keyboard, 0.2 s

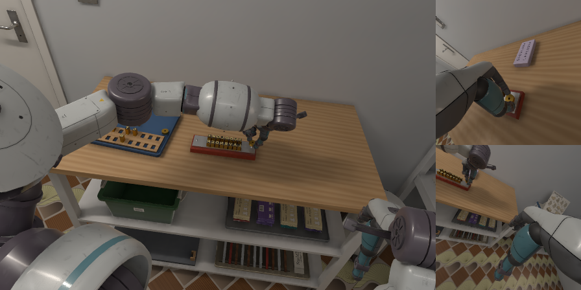R 355 594 328, 0 100 0, 43 0 90, 119, tips 21 -13 152, 30 130 154, 6 130 155. L 179 766 830, -2 100 3, 54 4 -84, 10, tips 22 -37 153, 23 -78 154, 9 -55 78. Base. Camera 831, 4 69 72, 100 -6 0

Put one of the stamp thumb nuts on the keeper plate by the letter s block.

L> f3 x9
